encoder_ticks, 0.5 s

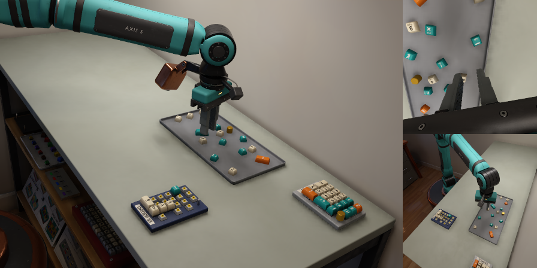R joints 25 10 91 0 79 -139, 693 -293 72, -1 -1 -100, -91 -41 1, 24. Camera 138 -1164 658, 45 73 -51, 87 -48 8
2329,2160,3083,2043,2948,471,24

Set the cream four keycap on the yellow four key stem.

2264,2216,3042,2047,2931,474,24
